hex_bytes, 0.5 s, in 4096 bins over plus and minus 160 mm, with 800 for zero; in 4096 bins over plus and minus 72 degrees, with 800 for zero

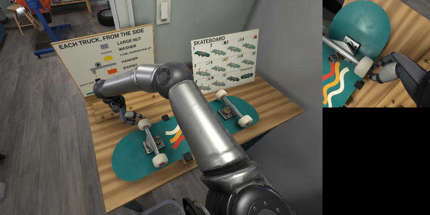R -86 532 347, 90 43 2, -42 89 -19, 7, tips 13 25 105, 13 52 105, 5 38 53, -9 36 47. Base. Head -25 52. Camera 636, 0 79 62, 100 0 0

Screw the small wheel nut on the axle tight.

7FC7CC80B2BA7FB616CF97FF7CD8007F78228008017FE8607FC7E985C800800800800800
